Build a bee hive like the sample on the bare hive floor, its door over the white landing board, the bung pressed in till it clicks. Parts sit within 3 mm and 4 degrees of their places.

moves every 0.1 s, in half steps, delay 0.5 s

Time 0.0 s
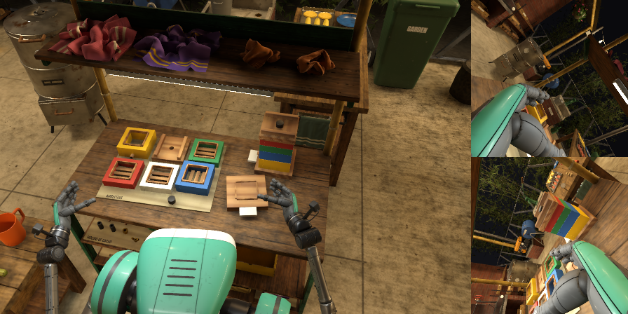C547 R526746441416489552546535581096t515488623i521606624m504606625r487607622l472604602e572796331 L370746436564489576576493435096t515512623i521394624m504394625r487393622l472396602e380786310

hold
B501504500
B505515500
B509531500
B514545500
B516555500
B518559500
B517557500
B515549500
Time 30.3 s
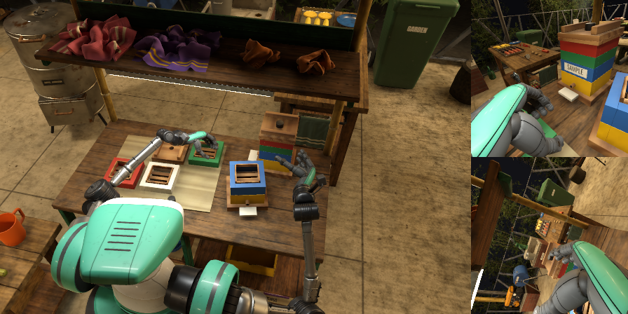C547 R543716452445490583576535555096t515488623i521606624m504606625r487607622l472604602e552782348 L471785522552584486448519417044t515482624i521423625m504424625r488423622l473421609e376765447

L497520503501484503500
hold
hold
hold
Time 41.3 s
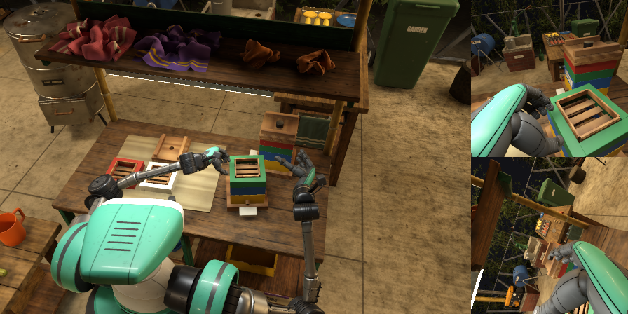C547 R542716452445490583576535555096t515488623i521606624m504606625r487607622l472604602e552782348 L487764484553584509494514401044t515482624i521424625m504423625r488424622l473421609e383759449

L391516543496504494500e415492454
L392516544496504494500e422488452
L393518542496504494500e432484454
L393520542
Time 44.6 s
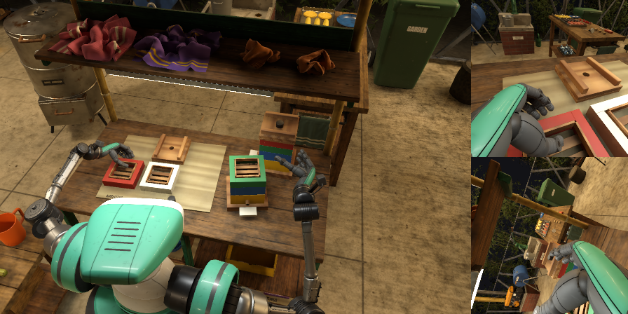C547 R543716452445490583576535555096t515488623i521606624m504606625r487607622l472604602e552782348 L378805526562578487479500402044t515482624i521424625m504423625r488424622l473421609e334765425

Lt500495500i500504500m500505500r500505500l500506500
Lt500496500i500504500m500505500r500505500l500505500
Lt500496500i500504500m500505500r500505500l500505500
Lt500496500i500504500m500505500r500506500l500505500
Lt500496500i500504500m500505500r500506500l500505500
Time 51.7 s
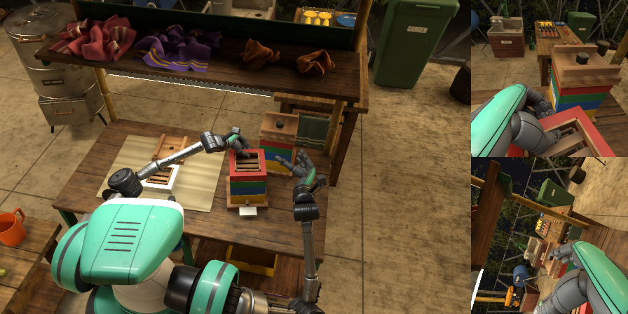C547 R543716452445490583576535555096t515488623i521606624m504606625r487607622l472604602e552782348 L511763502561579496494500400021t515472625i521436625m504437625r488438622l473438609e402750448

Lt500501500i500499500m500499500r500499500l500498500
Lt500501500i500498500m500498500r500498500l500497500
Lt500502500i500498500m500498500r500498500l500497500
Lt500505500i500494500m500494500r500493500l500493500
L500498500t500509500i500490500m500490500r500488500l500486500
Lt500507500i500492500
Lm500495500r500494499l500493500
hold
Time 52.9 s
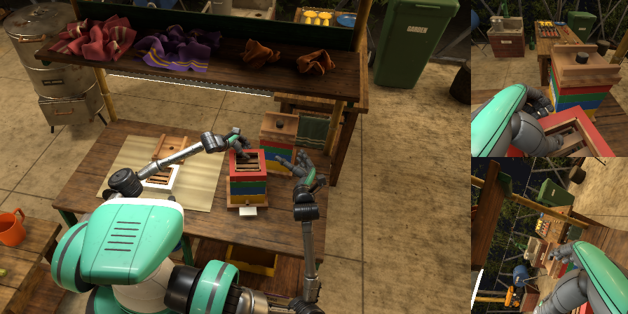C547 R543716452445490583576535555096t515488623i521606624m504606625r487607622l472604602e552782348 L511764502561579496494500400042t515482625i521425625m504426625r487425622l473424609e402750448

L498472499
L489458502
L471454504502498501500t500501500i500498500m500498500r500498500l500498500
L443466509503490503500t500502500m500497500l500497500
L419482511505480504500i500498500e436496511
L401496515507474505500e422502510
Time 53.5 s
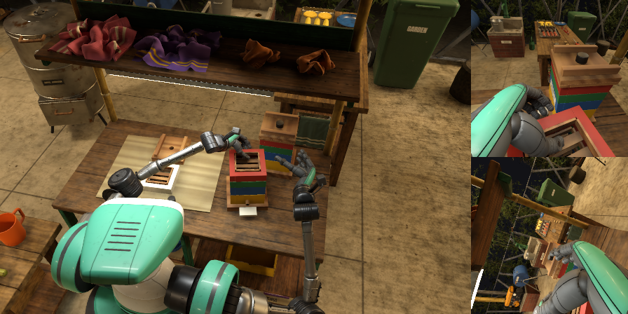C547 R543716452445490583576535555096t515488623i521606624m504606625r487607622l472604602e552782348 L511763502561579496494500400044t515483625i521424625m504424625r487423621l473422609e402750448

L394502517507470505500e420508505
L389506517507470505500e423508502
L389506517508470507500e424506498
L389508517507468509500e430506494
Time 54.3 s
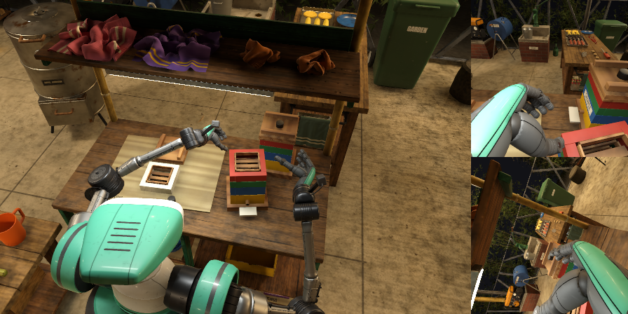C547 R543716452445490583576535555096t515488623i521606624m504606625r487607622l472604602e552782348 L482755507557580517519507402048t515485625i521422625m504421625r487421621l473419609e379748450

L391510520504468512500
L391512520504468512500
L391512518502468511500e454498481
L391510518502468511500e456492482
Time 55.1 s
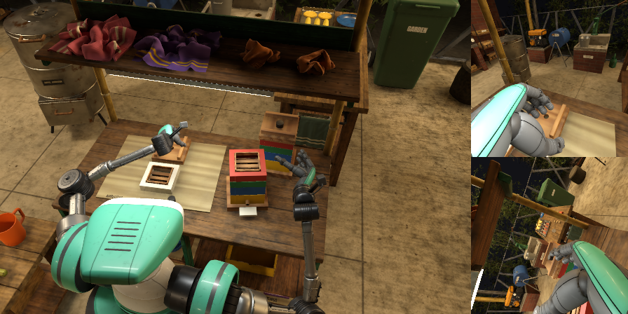C547 R543716452445490583576535555096t515488623i521606624m504606625r487607622l472604602e552782348 L439758515536583543555519419048t515485625i521422625m504421625r487421621l473419609e359749446

L392514522497468514500
L392512522497468514500
L392514522495468513500e486492493
L392514520495466515500
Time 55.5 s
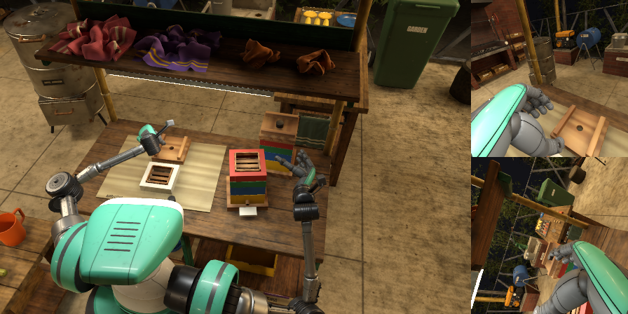C547 R543716452445490583576535555096t515488623i521606624m504606625r487607622l472604602e552782348 L417760520519584550570524433049t515485625i521422625m504421625r487421621l473419609e351748442

L394514523493466514500
L394516523493466512500
L392518522491468512500
L392520522491468512500
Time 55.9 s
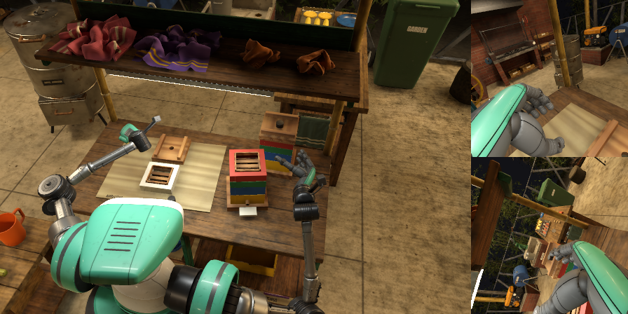C547 R543716452445490583576535555096t515488623i521606624m504606625r487607622l472604602e552782348 L394763524500586551581530449049t515485625i521422625m504421625r487421621l473419609e346748439

L394520523491466512500e514496509
L403524522491468512500e520496514
L417522519492472510500e524500515
L442524513493480506500e521504512
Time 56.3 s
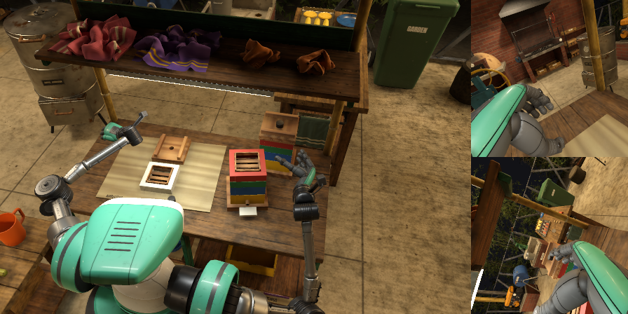C547 R543716452445490583576535555096t515488623i521606624m504606625r487607622l472604602e552782348 L372766529480587545588536468049t515485625i521422625m504421625r487421621l473419609e344748438

L466518507496488505500
L486510503
hold
hold
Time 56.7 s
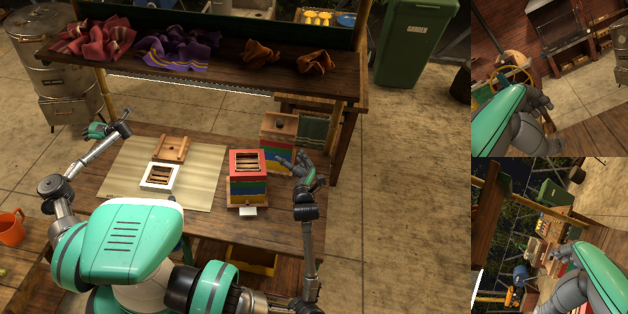C547 R543716452445490583576535555096t515488623i521606624m504606625r487607622l472604602e552782348 L350770533465588533590541486049t515485625i521422625m504421625r487421621l473419609e346748440

hold
B501497499
B505489496
B510477490
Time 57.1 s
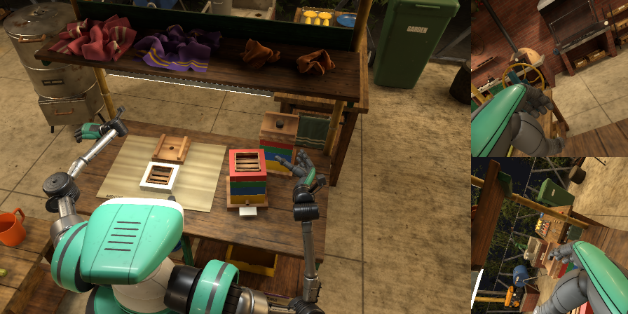C547 R543716452445490583576535555096t515488623i521606624m504606625r487607622l472604602e552782348 L341774535458587526589544493049t515485625i521422625m504421625r487421621l473419609e349748442

B515464485
L513496500 B519453481
B523445478
L505496498500498500500 B525440475
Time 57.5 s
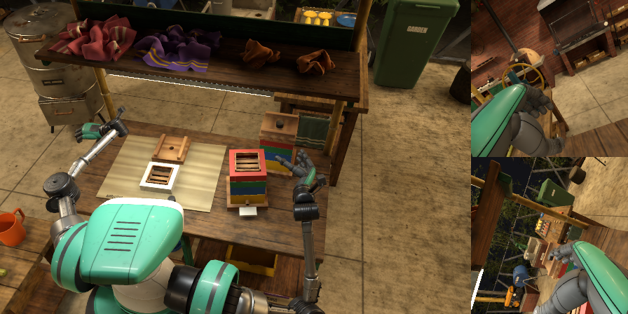C547 R543716451445490583576534554096t515488623i521606624m504606625r487607622l472604602e552782348 L342774535459587526589544493049t515485625i521422625m504421625r487421621l473419609e350748442

B525438474
B525438474
B524441476
B522446478
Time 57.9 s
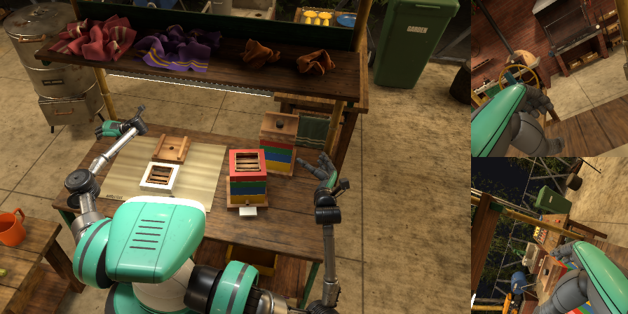C547 R564716448449490586579535551096t515488623i521606624m504606625r487607622l472604602e566782345 L366775540460587528589544489049t515485625i521422625m504421625r487421621l473419609e367748446

B519455481
B514465485
B509478491
B504490496
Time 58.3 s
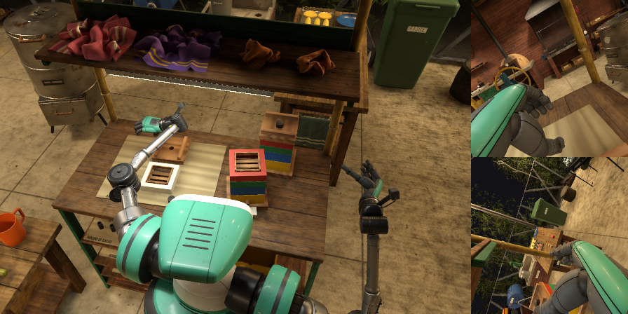C547 R598716440455490589582535545096t515488623i521606624m504606625r487607622l472604602e592782337 L408774546462587530588544483049t515485625i521422625m504421625r487421621l473419609e401748452

hold
hold
hold
hold
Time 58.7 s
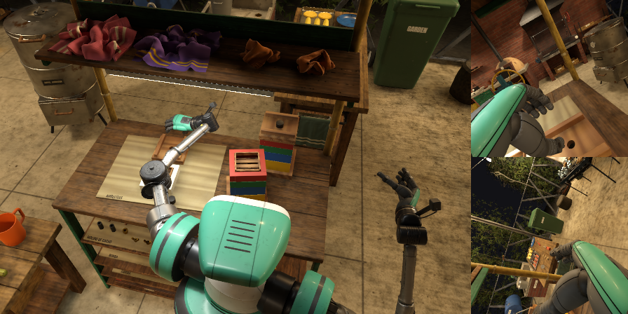C547 R622717433460489591584535541096t515488623i521606624m504606625r487607622l472604602e611782330 L437774548463587532587545479049t515485625i521422625m504421625r487421621l473419609e427748455

hold
hold
hold
hold
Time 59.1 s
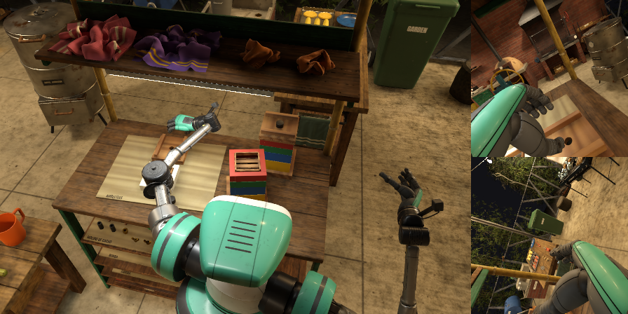C547 R621716433460490591585534541096t515488623i521606624m504606625r487607622l472604602e614782329 L437774549464587532587544479049t515485625i521422625m504421625r487421621l473419609e430748456

L496508501497502501500
L493518502494504504500
L486526503488508509500
L483518505483514511500
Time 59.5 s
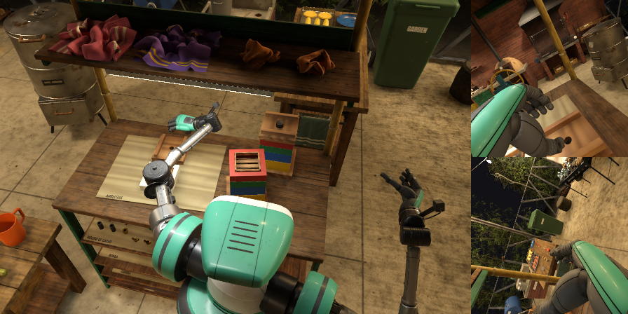C547 R623716433460490591584535541096t515488623i521606624m504606625r487607622l472604602e614782329 L438774548464587532587544479049t515485625i521422625m504421625r487421621l473419609e430748456

L491478501483516506500
L503440497487514502500
L508440496500504494500
L505476498513494488500
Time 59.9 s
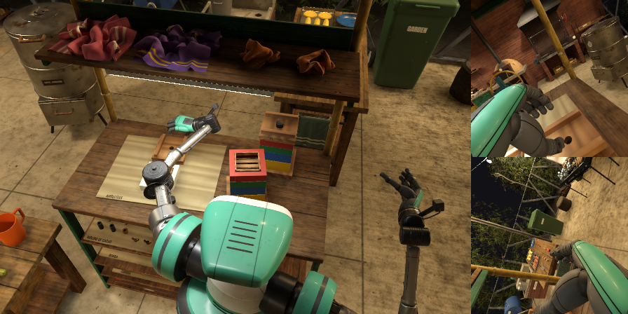C547 R622716433460490591584535541096t515488623i521606624m504606625r487607622l472604602e614782329 L437777549462588530586545476049t515485625i521422625m504421625r487421621l473419609e430749455

L504534501517488489500
L503580503514486492500
L504598501510488497500e513532500
L503586497506490500500
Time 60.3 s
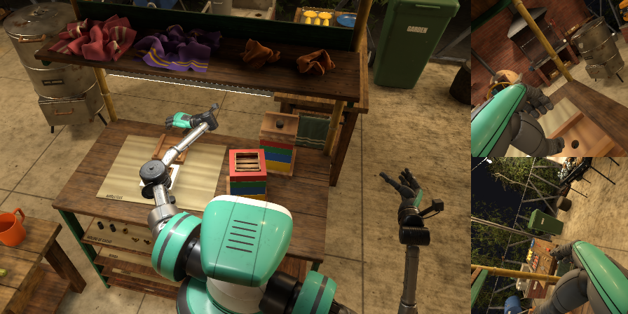C547 R622716433460490591584535541096t515488623i521606624m504606625r487607622l472604602e614782329 L436771549462589525581545463049t515485625i521422625m504421625r487421621l473419609e428747455

L504560495
L504538495502498501500
L501516498
hold
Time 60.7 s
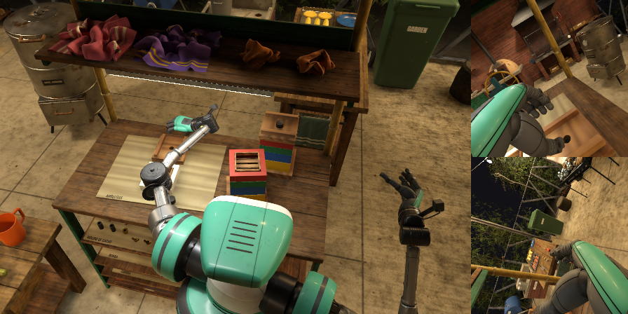C547 R622716433460490591584535541096t515488623i521606624m504606625r487607622l472604602e614782329 L437780549466589531587542474049t515485625i521422625m504421625r487421621l473419609e429750455

L500500500
hold
hold
L505508504
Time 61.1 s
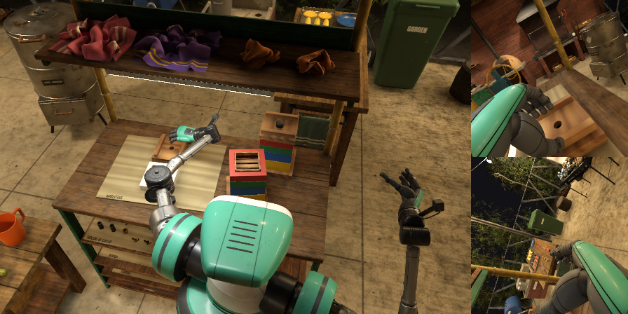C547 R622716433460490591584535541096t515488623i521606624m504606625r487607622l472604602e614782329 L437791549464588532587544478049t515485625i521422625m504421625r487421621l473419609e431754455

L512520509
L512542507
L506556502
L500554500
L498538499
L500520500
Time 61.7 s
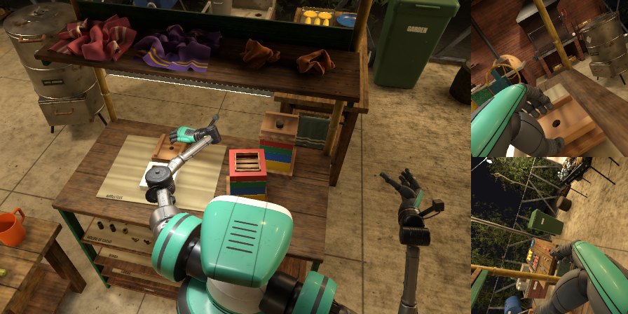C547 R622716433460490591584535541096t515488623i521606624m504606625r487607622l472604602e614782329 L438792549464588532587544478049t515485625i521422625m504421625r487421621l473419609e431755455

hold
hold
Lt500496500i500503500m500503500r500503500l500504500
Lt500494500i500505500m500505500r500505500l500506500
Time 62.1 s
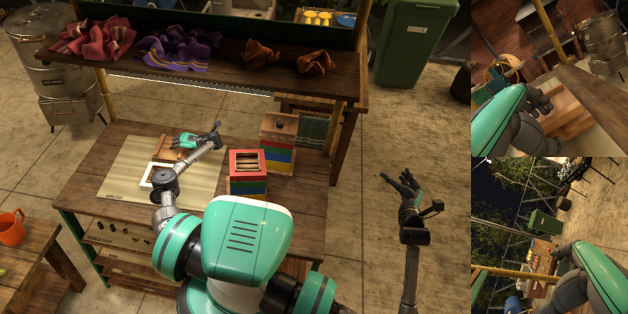C547 R622716433460490591584535541096t515488623i521606624m504606625r487607622l472604602e614782329 L439802550464588532587544478049t515485625i521422625m504421625r487421621l473419609e435759455

Lm500505500l500506500
Lt499495500i500505500m500505500r500505500l500506500
Lt499495500i500505500m500505500r500505500l500506500
Lt500495500i500505500m500505500r500504500l500505500
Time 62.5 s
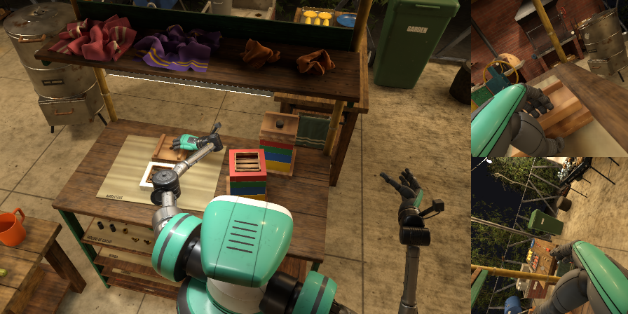C547 R622716433460490591584535541096t515488623i521606624m504606625r487607622l472604602e614782329 L439804550464588532587544478048t515485625i521422625m504421625r487421621l473419609e436760455

Lt500495500i500505500m500505500r500504500l500505500
Lt500500499i499500500m500505500r500504500l500505500
Lm500505500r500504500l500505500
Lm500503500r500504500l500502500
